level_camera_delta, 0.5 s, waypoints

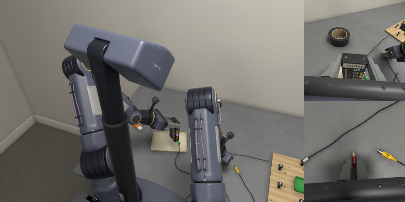R 280 1015 786, 28 92 28, 71 0 -70, 10. L 60 856 898, 80 52 30, 40 -10 -91, 55. Base. Camera 1030, -3 63 78, 100 5 0

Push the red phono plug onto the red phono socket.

R424392525492443520491 L500500500500500500490 B500500500
